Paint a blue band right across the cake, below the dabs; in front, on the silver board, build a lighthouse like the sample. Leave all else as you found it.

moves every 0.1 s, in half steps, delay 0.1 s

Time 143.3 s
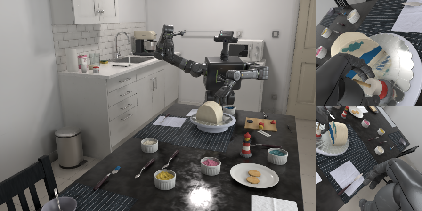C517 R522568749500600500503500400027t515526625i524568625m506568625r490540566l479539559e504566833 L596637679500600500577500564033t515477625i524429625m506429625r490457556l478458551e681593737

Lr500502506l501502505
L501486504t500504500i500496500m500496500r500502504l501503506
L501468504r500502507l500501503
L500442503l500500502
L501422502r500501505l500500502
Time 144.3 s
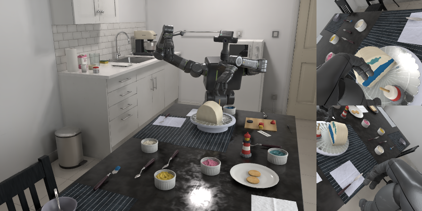C517 R521568749500600500503500400027t515526625i524568625m506568625r490540566l479539559e504566833 L601614677500600500580500560042t515481624i524424625m506424625r490460566l479461559e680582739

L605546466500522500500t500501500i500501500m500501500l500500501
L605554472500522500500r500500501l500500501
L606556473500522500500e563542497
L607558478500524500500e557538499
L605560479500524500500
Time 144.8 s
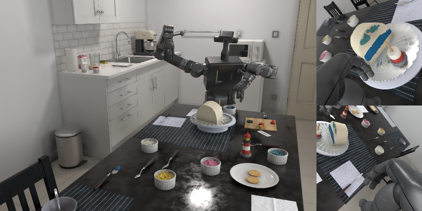C517 R522568749500600500503500400027t515526625i524568625m506568625r490540566l479539559e504566833 L627628670500600500590500543041t515482624i524425625m506425625r490460566l479461560e698593738

L605562482500522500500
L604562483500522500500
L600560488500522500500
L594558491500520500500
L576546494500516500500
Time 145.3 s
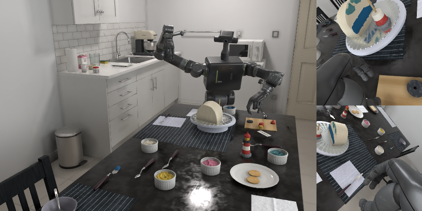C517 R522568749500600500503500400027t515526625i524568625m506568625r490540566l479539559e504566833 L653644665500600500597500525042t515482624i524425625m506425625r490460566l479461560e707604739

L557536496500512500500
L533518498
hold
L504498502
hold
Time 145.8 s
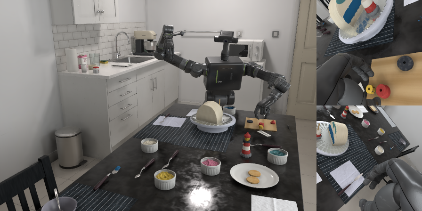C517 R522568749500600500503500400027t515526625i524568625m506568625r490540566l479539559e504566833 L661649665499600500598501520042t515482624i524425625m506425625r490460566l479461560e708607739

hold
L501512502
L500526503
L501542504502502499500e496514501
L503544503t500497500i500503500m500502500e493512501
